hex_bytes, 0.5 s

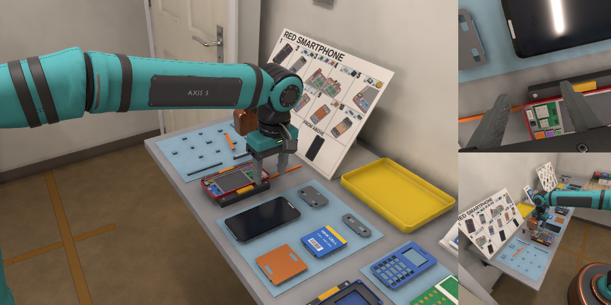R 95 539 690, -1 100 0, -86 0 -51, 60. Camera 594, 0 57 82, 100 0 0

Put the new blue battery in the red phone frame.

D657F282C7FD81780037E
